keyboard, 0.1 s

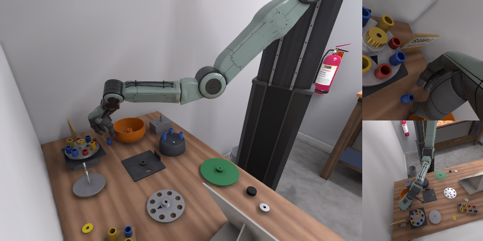R -317 474 734, 12 96 24, -90 0 43, 34, tips 19 30 149, 31 82 150, 8 83 150, -13 48 80. Base. Camera 1401, 2 48 88, 100 -3 0

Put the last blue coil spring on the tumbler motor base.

-
